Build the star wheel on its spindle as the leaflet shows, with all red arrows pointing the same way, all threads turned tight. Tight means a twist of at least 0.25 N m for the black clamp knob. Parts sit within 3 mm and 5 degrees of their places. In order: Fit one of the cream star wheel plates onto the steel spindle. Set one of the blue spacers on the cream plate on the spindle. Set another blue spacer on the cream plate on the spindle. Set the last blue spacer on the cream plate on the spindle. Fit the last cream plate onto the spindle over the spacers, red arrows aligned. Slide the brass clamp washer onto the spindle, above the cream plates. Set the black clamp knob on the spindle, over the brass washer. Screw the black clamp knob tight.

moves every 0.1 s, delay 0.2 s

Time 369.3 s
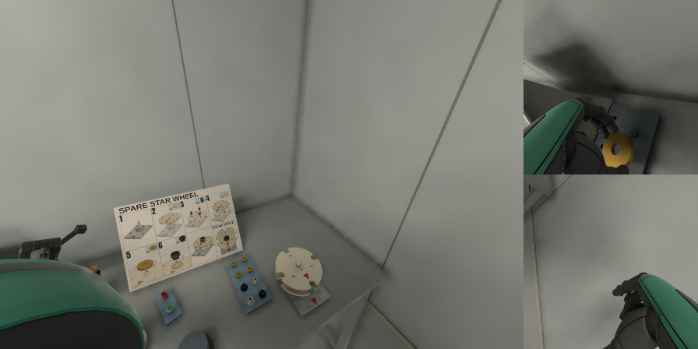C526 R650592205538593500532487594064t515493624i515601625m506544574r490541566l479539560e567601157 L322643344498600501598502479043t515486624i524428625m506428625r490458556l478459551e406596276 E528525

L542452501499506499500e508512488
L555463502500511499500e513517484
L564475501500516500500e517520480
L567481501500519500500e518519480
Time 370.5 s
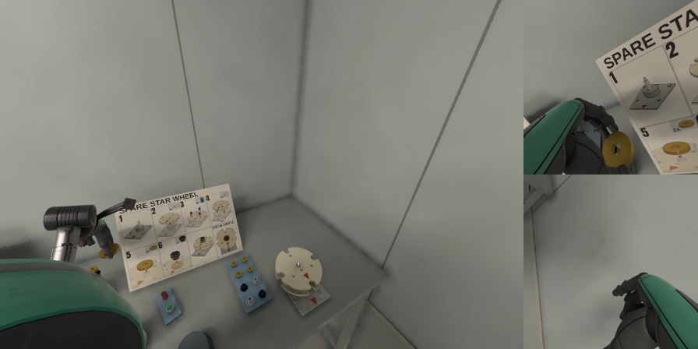C526 R650592205538593500532487594064t515493624i515601625m506544574r490541566l479539560e567601157 L387612346498600502564503423043t515486624i524428625m506428625r490457556l478459551e422611257 E528525

L570501503500527499500
L570501503500526499500
L570502503500526499500
L570503504500525499500
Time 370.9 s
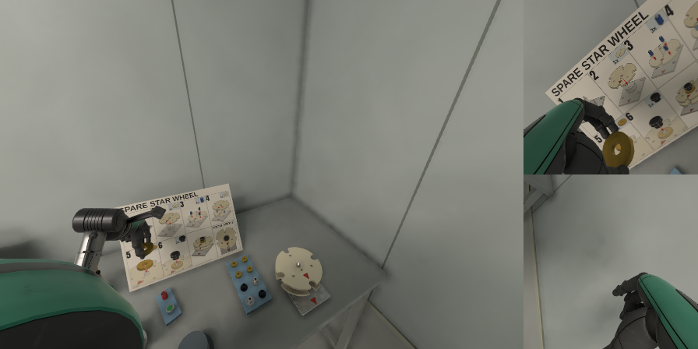C526 R650592205538593500532487594064t515493624i515601625m506544574r490541566l479539560e567601157 L415612347499600502532502405043t515486624i524428625m506428625r490457556l478459551e424612253 E528525

L571504504500525499500
L570504504500524499500
L570505504500523499500
L570505505500521499500
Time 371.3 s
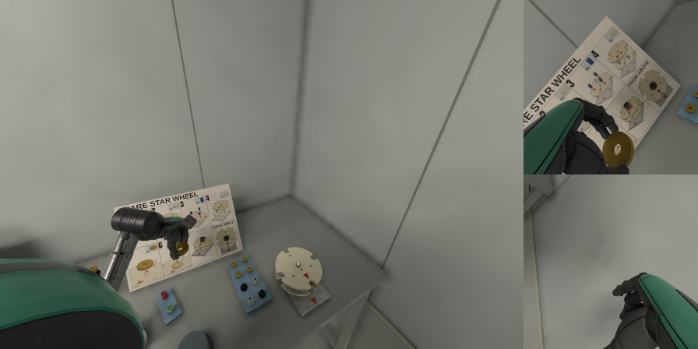C526 R650592205538593500532487594064t515493624i515601625m506544574r490541566l479539560e567601157 L442614348499600502499502400043t515486624i524428625m506428625r490457556l478459551e425613256 E528525

L571506505500520499500
L571507505500519499500
L570508505500516499500
L569509505500514499500
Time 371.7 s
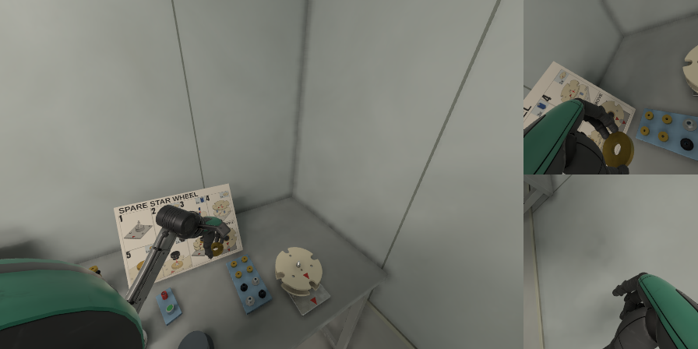C526 R650592205538593500532487594064t515493624i515601625m506544574r490541566l479539560e567601157 L470616349500600501471501404043t515486624i524428625m506428625r490457556l478459551e430613265 E528525

L570510505500511499500
L570511505501508499500
L570512505
L569513505e536497519
